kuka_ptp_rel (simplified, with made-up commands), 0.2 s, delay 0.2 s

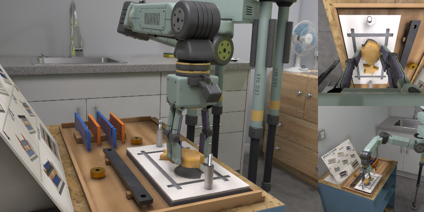R joints 18 104 -95 79 -75 88 4, 776 226 870, 0 0 -100, 84 -54 0, 51. Torso joints 618. Base. Camera 1311 523 1095, -80 -56 -22, -57 82 2

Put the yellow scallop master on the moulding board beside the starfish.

PTP_REL {A1 0.00, A2 -0.11, A3 -0.10, A4 -0.08, A5 -0.08, A6 -0.10, A7 -0.09}
GRIP(43.2)
